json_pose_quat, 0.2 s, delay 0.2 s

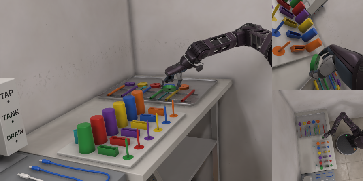R 479 -337 107, 22 -18 -96, 96 20 18, 33, tips 12 11 105, 12 77 106, 5 38 53, -9 36 47, -18 35 43. Base. Camera 372 1144 555, 16 -94 -29, -99 -14 -9
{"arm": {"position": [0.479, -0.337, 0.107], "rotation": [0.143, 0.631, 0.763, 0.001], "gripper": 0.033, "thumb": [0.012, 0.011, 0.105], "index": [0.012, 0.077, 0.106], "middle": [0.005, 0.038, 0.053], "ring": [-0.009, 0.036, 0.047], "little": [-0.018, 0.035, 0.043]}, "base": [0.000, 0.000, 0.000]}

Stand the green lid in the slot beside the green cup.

{"arm": {"position": [0.522, -0.239, 0.114], "rotation": [0.063, 0.680, 0.728, 0.070], "gripper": 0.018, "thumb": [0.014, 0.022, 0.103], "index": [0.013, 0.066, 0.106], "middle": [0.005, 0.037, 0.053], "little": [-0.018, 0.034, 0.044]}}
